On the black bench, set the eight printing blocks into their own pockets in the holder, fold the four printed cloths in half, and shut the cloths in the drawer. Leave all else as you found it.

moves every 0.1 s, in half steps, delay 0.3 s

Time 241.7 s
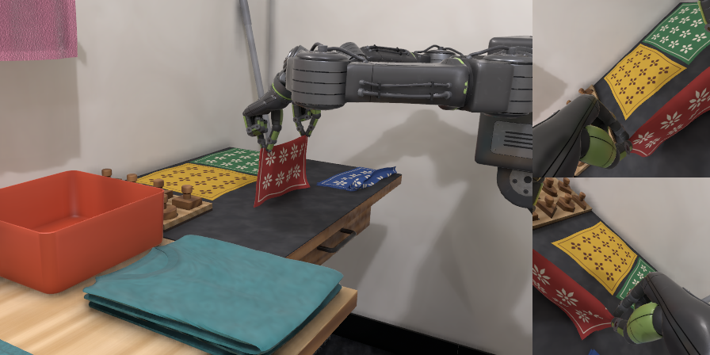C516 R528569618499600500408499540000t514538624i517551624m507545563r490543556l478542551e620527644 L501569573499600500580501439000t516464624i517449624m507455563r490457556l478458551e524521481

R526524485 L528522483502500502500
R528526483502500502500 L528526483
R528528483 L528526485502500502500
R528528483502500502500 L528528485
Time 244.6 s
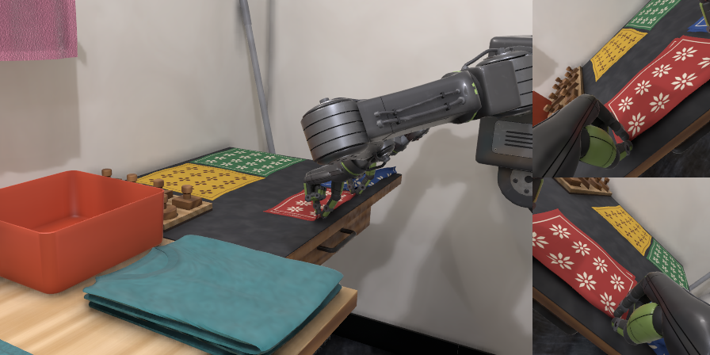C516 R560602599488599507409486539000t514538624i517551624m507545563r490543556l478542551e635549648 L533602554488599507579514440000t516464624i517449624m507455563r490457556l478458551e529539466

R502498500i498519501 Lt500517501i499480501m499501508l500501503
Rr500500502l500500502 L500498500t500508500r500500502l500500502
Rm500500502 Lm500500502r500500502
Rt500497500r500500502 Lm500500501r500500502l500500502
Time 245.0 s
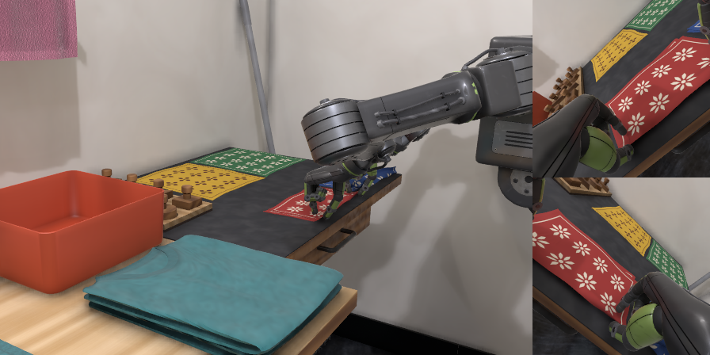C516 R560602599488599508409486539013t515527624i515566625m507543569r490541561l478539556e635549647 L533602554488599508579514440013t515474624i515434625m507456569r490459561l479460555e529539466

Rr500500502l501500502 Lm500500501r500500502
Rt499497500r500500502 Lr500500502l500500502
Rr500500502 Le496490503
R504498498 L504498498
R506498499 L506496499
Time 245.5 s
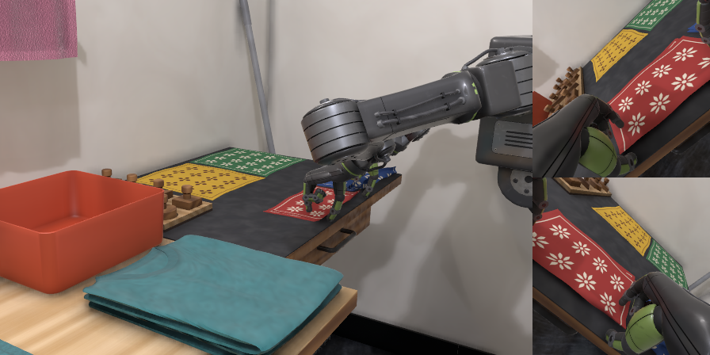C516 R560602599488599508409486539025t515520624i515575625m506543574r490540564l478539558e635549648 L533602554488599508579514440026t515482624i516424626m506457574r490459564l478460558e529539466

R506496497t500497500 L508494497e498492504
R507492495 L506492497e498490504
R507488495t501500500 L506490497e498492500
R506484497t500502500 L507486495
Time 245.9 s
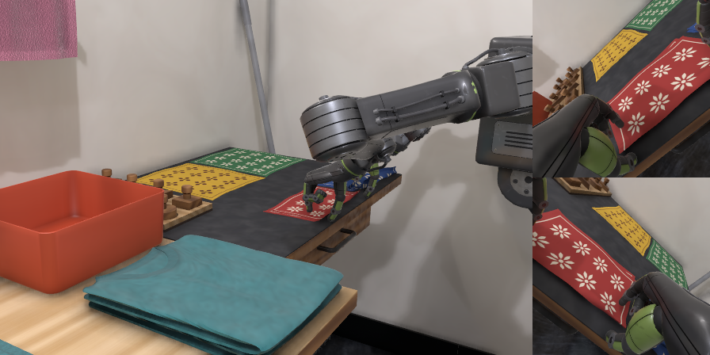C516 R560602599488599508409486539026t515518624i515575625m506543574r490540566l479539559e635549648 L533602554488599508579514440026t515482624i516424626m506457574r490459566l478460559e529538467

R506480499t500502500 L506478497
R502474500e496482503 L502472500
R498468502e493478505 L498468502
R498474502e496484503 L498474502
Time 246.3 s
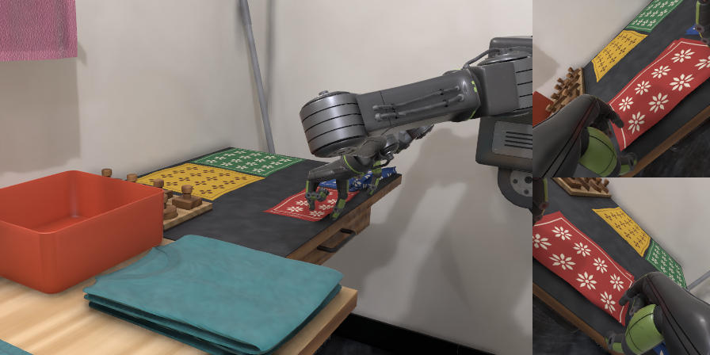C516 R562600598488599508409486539027t515517624i515575625m506543574r490540566l479539559e635548648 L535600553488599508579514440026t515482624i516424626m506457574r490459566l478460559e528536467

R500488500 L500486502
hold
R502498500
hold
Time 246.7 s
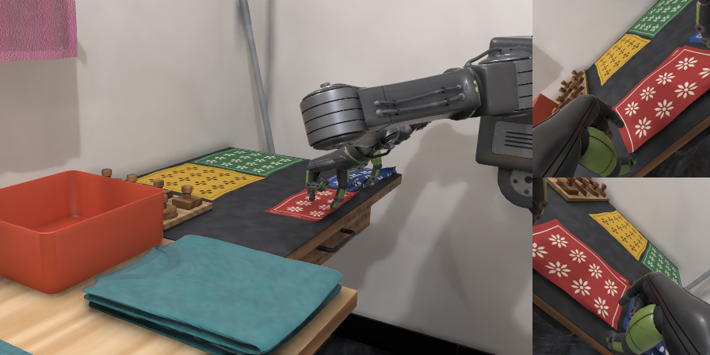C516 R561595598488599508409486539026t515518624i515575625m506543574r490540566l479539559e634545649 L534594553488599508579514440026t515482624i516424626m506457574r490459566l478460559e528533466

R496490503 L496492503
R482476512498500498500 L483478510498500498500
R465468522497500496500 L465468520497500496500
R448468532497500496500 L448466532497500496500
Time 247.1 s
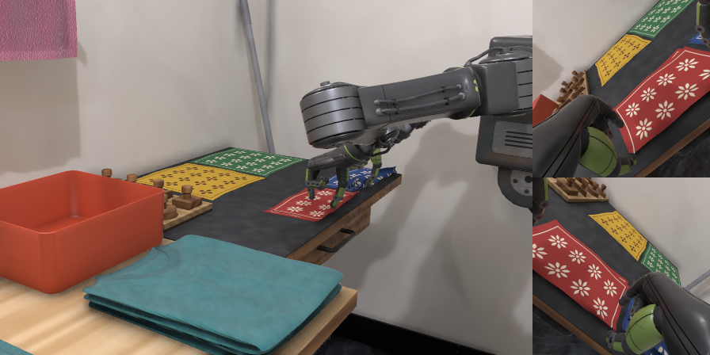C516 R561594598488599508409486539026t515518624i515575625m506543574r490540566l479539559e634544649 L534594553488599508579514440026t515482624i516424626m506457574r490459566l478460559e528533466

R435474541497500496500e480472498 L434474543498500496500
R428486544497500496500e475478493 L428486546498500496500
R424494547498500496500e471486488 L424494547497500496500
R422498547498500498500e468490484 L422498549498500496500
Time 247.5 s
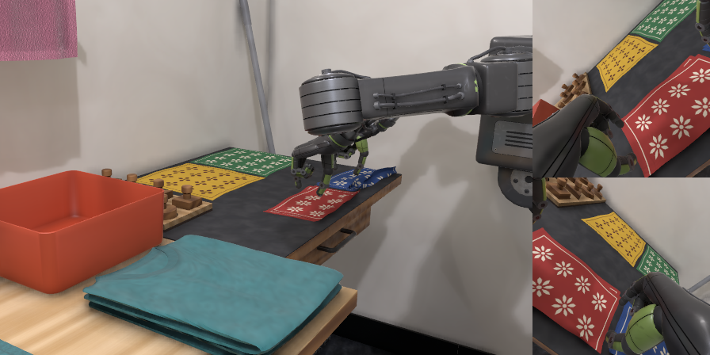C516 R552588604491599506409490539026t515518624i515575625m506543574r490540566l479539559e632540649 L525588559491599505579511440026t515482624i516424626m506457574r490459566l478460559e527529468

R422498547496500498500 L422498549498500498500
R424500549 L424498547498500498500
R424500549498500498500 L424500547498500498500
R422500549498500498500 L422500547498500498500
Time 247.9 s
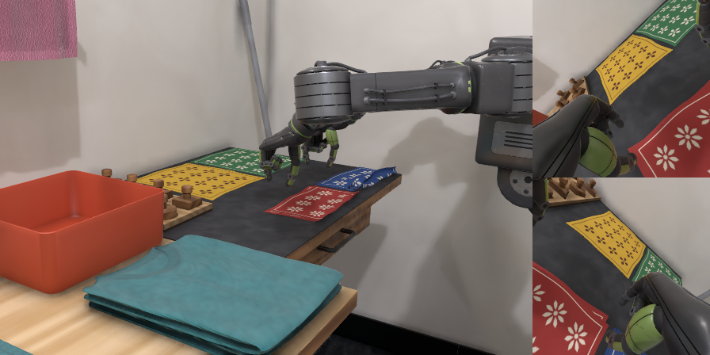C516 R534587614495600503408494540026t515518624i515575625m506543574r490540566l479539559e625536646 L507587569495600503580506440026t515482624i516424626m506457574r490459566l478460559e525526476

R426500544498500498500 L426500546
R437502539498500498500 L435500541500500498500
R450500534 L448500532
R463500526500500500500 L463498524500500500500
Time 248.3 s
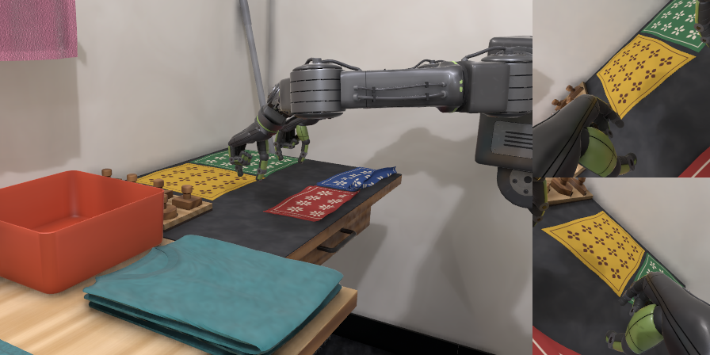C516 R517587624498600501408498539026t515518624i515575625m506543574r490540566l479539559e616536640 L490587580498600501580503439026t515482624i516424626m506457574r490459566l478460559e524526488

R476500515 L478498515
hold
L500496500
hold
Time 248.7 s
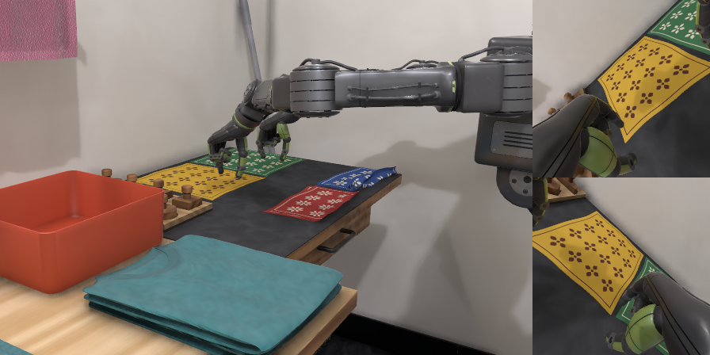C516 R506588631500600500408500539026t515518624i515575625m506543574r490540566l479539559e607535631 L479588586499600501579501439026t515482624i516424626m506457574r490459566l478460559e525527498

hold
B503500500
B511500500
B522500500
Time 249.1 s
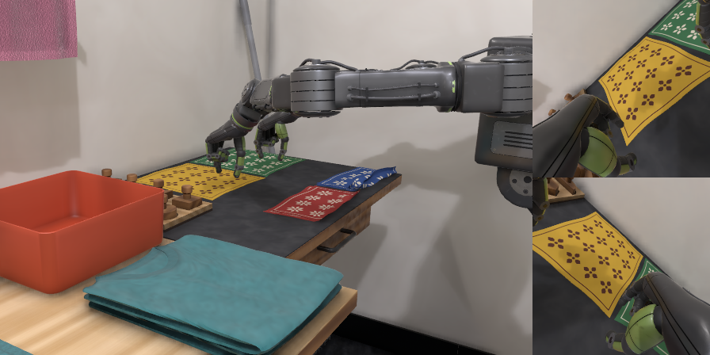C516 R505588631499600500408499539026t515518624i515575625m506543574r490540566l479539559e605535629 L478588587499600501579502439026t515482624i516424626m506457574r490459566l478460559e525527500

B533500500
L498504504 B541500500
B547500499
B548500499
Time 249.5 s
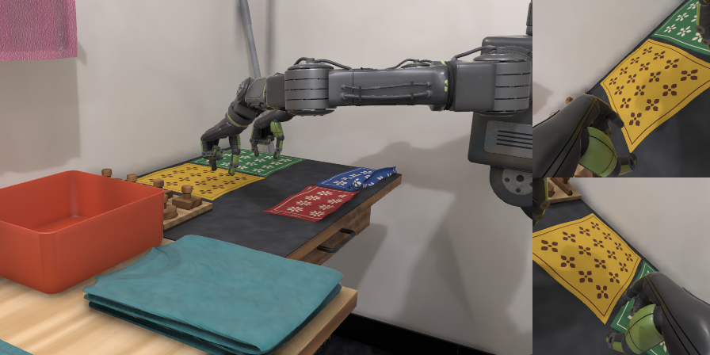C516 R501587634499600500408499539026t515518624i515575625m506543574r490540566l479539559e601536632 L473587590498600502579502439026t515482624i516424626m506457574r490459566l478460559e521528503

B546500500
B541500500
B535500500
B525500500
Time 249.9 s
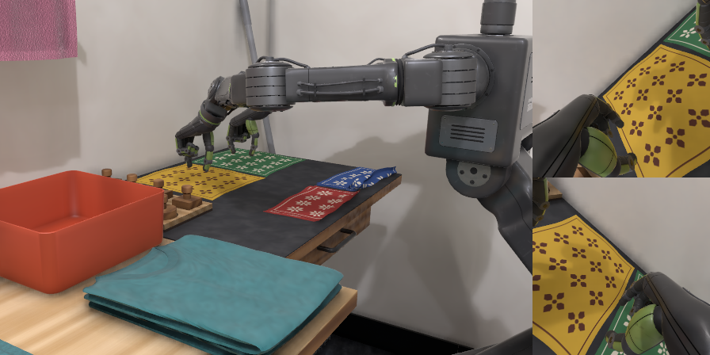C516 R483588647500600500408500540026t515518624i515575625m506543574r490540566l479539559e585536643 L456588603499600501579501439026t515482624i516424626m506457574r490459566l478460559e505528514

B514500500
hold
hold
hold
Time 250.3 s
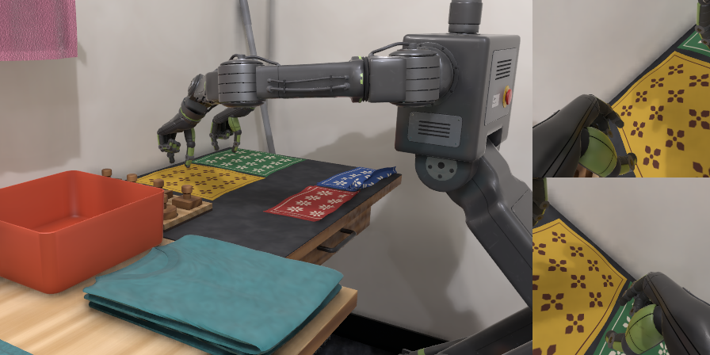C516 R471588655500600500408500539026t515518624i515575625m506543574r490540566l479539559e573535653 L444588610499600501579501439026t515482624i516424626m506457574r490459566l478460559e492527522

hold
hold
hold
hold
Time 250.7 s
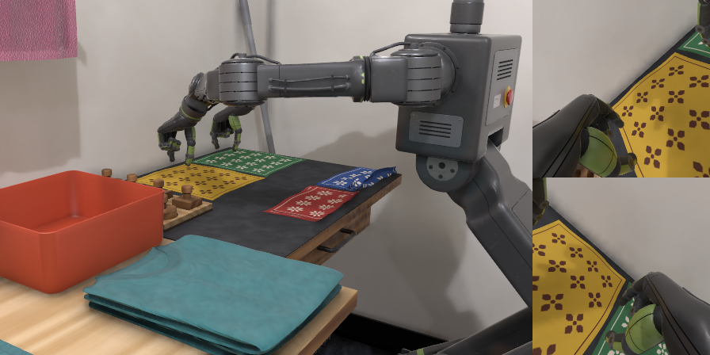C516 R472587654499600500408499539026t515518624i515575625m506543574r490540566l479539559e572535653 L445587610498600501579502439026t515482624i516424626m506457574r490459566l478460559e491527523

hold
hold
hold
R502508498 L500508498
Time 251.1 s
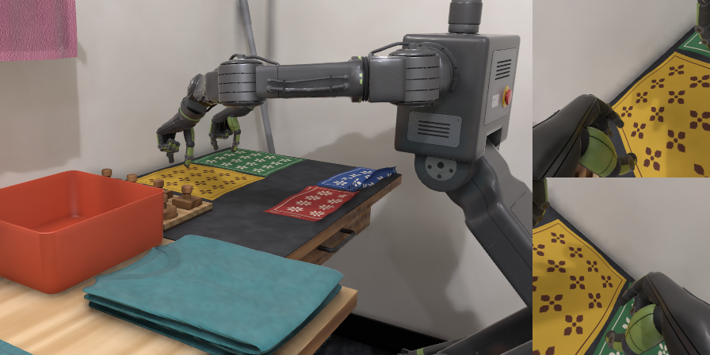C516 R472588655499600500408499540026t515518624i515575625m506543574r490540566l479539559e572535653 L444588610499600501579502439026t515482624i516424626m506457574r490459566l478460559e491527523

R501518494 L500518496
R499528492 L499528492
R499534492 L497536488498500500500
R499538490500500500500 L495540487
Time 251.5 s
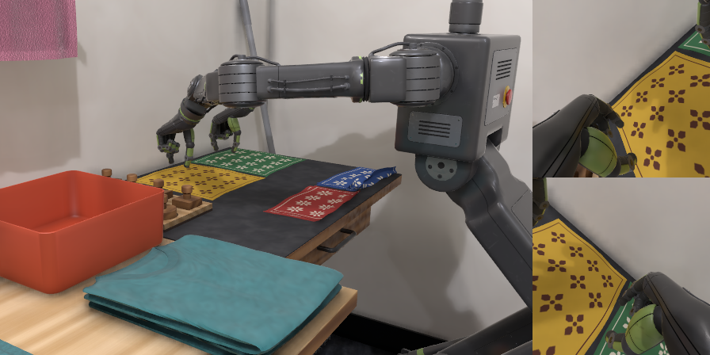C516 R472589655499600500408499539026t515518624i515575625m506543574r490540566l479539559e572536653 L444589610499600501579502439026t515482624i516424626m506457574r490459566l478460559e491528523

R499538490 L497538490
R499528494 L499530492
R501518494500500500500 L501516494
L502506498
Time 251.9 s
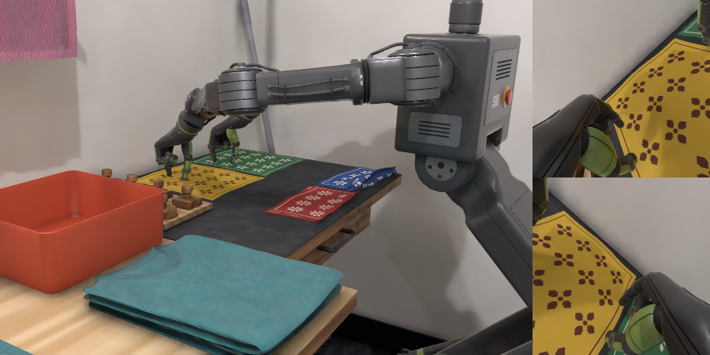C516 R471598652500600500408500539026t515518624i515575625m506543574r490540566l479539559e571540650 L443597608499600500579501439026t515482624i516424626m506457574r490459566l478460559e491531523

R504500500
hold
hold
hold
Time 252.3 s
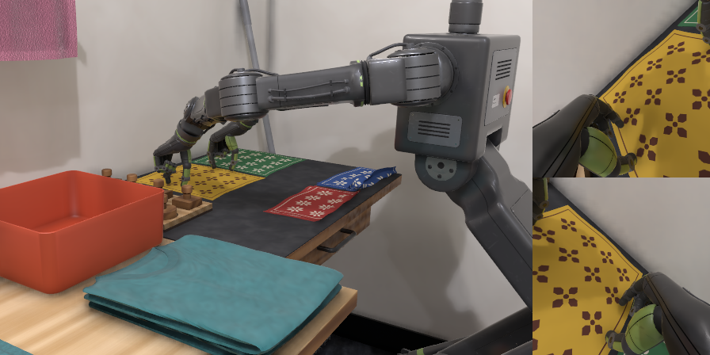C516 R470601652500600500408500539026t515518624i515575625m506543574r490540566l479539559e570542648 L443601607499600500579501439026t515482624i516424626m506457574r490459566l478460559e492534523

hold
hold
R504496500
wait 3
R504500498 L502500500
R504506498 L502506500
R504512500 L504512498
R502514500 L502514498
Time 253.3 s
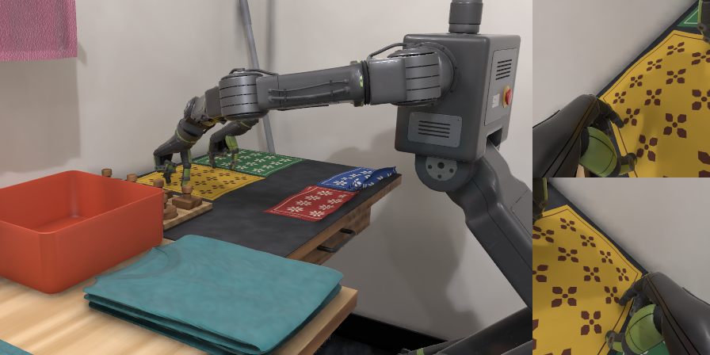C516 R470601652500600500408500539026t515518624i515575625m506543574r490540566l479539559e570542648 L443601607499600500579501439026t515482624i516424626m506457574r490459566l478460559e492534523

R504514500 L502512498i499501500
hold
R502512500t500501500
Lt501500501i500501500
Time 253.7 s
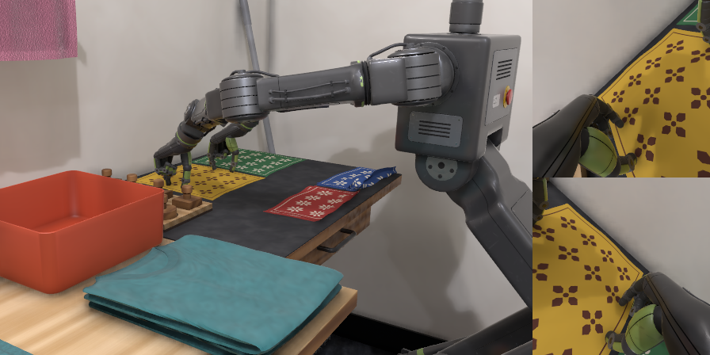C516 R470602652499600500408499539027t515517624i515575625m506543574r490540566l479539559e570543647 L443603607499600501579502439026t515482624i515424625m506457574r490459566l478460559e492535523

hold
R504510498i501500500 L502510498
Rt501502500
R504508500 L502510496
